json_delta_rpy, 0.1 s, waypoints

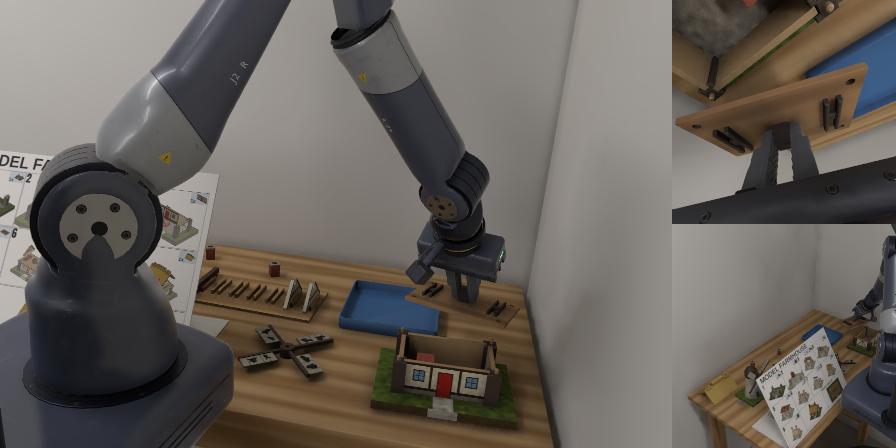R 447 -332 939, 54 -10 -84, 19 98 1, 15. Base. Camera -396 -392 1305, 90 29 -32, 32 -94 6

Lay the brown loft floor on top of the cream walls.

{"arm": {"position": {"x": -42.9, "y": 2.3, "z": 1.7}, "rotation": {"roll": -0.6, "pitch": -2.0, "yaw": 9.2}, "grip": 0.07}, "base": {"forward": 0.6, "left": 0.9, "turn_left": 0.0}}
